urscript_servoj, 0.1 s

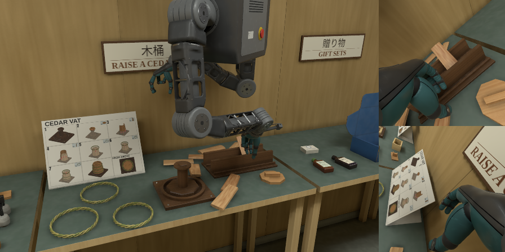R joints -1 14 -39 137 -7 -94 26, 362 -48 372, 1 0 -100, 97 26 1, 65, tips 15 7 124, 24 87 125, 6 87 125, -10 40 66. L joints -7 16 -109 97 -47 -68 70, -71 -102 125, 0 0 -100, -67 75 0, 35, tips 15 -22 125, 23 -71 125, 7 -72 125, -10 -41 66. Torso joints 747. Base. Camera -464 1096 692, 48 -81 -33, -86 -51 -1
servoj([-0.0203, 0.2436, -0.6838, 2.3947, -0.1159, -1.6338, 0.4484]) # right
rq_move(81) # right
set_thumb([0.015, 0.007, 0.124]) # right
set_index([0.024, 0.087, 0.125]) # right
set_middle([0.006, 0.087, 0.125]) # right
set_ring([-0.010, 0.040, 0.066]) # right
servoj([-0.1203, 0.2830, -1.8972, 1.7015, -0.8130, -1.1946, 1.2182]) # left
rq_move(163) # left
set_thumb([0.015, -0.022, 0.125]) # left
set_index([0.023, -0.071, 0.125]) # left
set_middle([0.007, -0.072, 0.125]) # left
set_ring([-0.010, -0.041, 0.066]) # left
set_torso([0.747])
set_base([0.000, 0.000, 0.0000])

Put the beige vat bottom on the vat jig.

set_index([0.024, 0.088, 0.125]) # right
servoj([-0.1616, 0.1727, -1.9499, 1.5130, -0.8262, -1.1180, 1.2260]) # left
rq_move(158) # left
set_thumb([0.015, -0.021, 0.125]) # left
set_index([0.023, -0.072, 0.125]) # left
set_middle([0.007, -0.073, 0.125]) # left
